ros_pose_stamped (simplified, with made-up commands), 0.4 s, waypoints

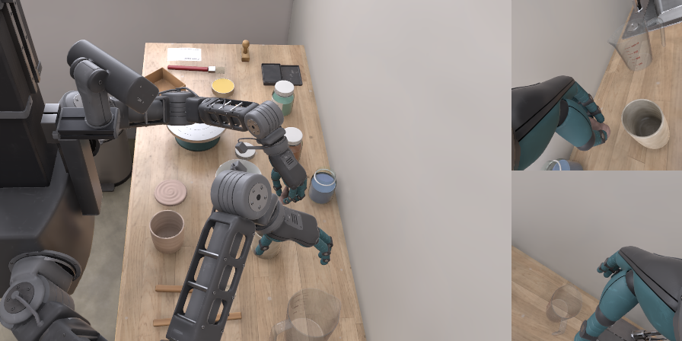R 506 -184 410, 0 0 -100, 100 0 0, 96, tips 15 -12 123, 21 106 124, 4 106 125, -13 107 122. L 556 117 174, 1 1 -100, -68 73 0, 14, tips 15 -31 124, 21 -58 125, 4 -62 125, -13 -54 122. Base. Camera 339 -686 1249, 11 63 -77, 99 -8 7
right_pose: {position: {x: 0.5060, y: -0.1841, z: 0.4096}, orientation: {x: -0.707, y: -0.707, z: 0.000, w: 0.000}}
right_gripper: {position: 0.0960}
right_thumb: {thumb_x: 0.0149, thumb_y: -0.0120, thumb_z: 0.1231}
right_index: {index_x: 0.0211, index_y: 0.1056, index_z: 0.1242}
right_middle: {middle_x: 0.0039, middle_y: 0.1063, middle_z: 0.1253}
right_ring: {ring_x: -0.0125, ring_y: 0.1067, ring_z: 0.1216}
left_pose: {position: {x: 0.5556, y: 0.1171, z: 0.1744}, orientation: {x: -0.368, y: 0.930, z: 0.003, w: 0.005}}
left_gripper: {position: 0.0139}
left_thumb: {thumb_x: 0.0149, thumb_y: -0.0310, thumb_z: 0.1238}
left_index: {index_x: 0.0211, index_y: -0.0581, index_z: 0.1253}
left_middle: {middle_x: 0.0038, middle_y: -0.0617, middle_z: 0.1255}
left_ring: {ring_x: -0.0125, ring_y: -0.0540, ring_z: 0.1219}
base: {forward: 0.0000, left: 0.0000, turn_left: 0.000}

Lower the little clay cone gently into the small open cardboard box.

right_pose: {position: {x: 0.5058, y: -0.1840, z: 0.4095}, orientation: {x: -0.707, y: -0.707, z: 0.000, w: 0.000}}
left_pose: {position: {x: 0.5089, y: 0.1731, z: 0.2123}, orientation: {x: -0.420, y: 0.907, z: 0.006, w: 0.002}}
left_gripper: {position: 0.0002}
left_thumb: {thumb_x: 0.0152, thumb_y: -0.0434, thumb_z: 0.1202}
left_index: {index_x: 0.0206, index_y: -0.0519, index_z: 0.1231}
left_middle: {middle_x: 0.0040, middle_y: -0.0561, middle_z: 0.1235}
left_ring: {ring_x: -0.0125, ring_y: -0.0539, ring_z: 0.1219}
